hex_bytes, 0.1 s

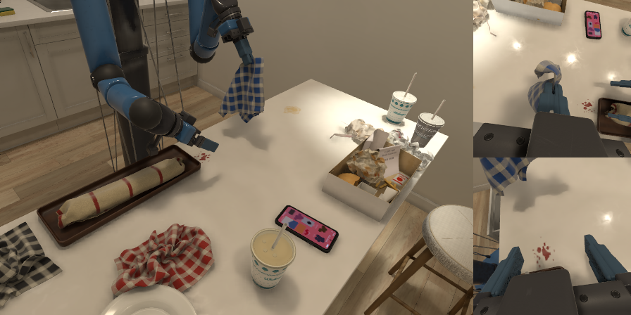R -55 530 739, 56 64 53, 69 0 -72, 94. L 69 355 925, 47 77 -44, -68 -1 -73, 2. Base. Camera 1560, 6 63 78, 100 -9 0

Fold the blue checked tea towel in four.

800800800800800800000800800800800800800F60800800800
